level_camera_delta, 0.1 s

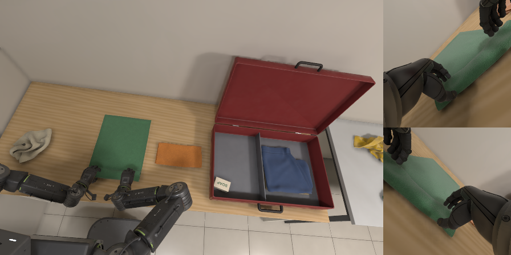R -221 1143 250, -1 97 26, -2 -26 97, 33, tips 13 17 104, 18 62 106, 3 62 105, -11 63 102, -23 64 91. L -381 1143 258, 4 97 25, -17 26 -95, 32, tips 13 -17 104, 18 -62 105, 3 -62 105, -11 -63 102, -23 -64 92. Base. Camera 1965, 11 89 45, 99 -12 0

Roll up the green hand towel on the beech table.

R500515501500500500501t500500500i500500500m500500500r500500500l500500500 L499515501500500500501t500500500i500501500m500499500r500500500l500500500
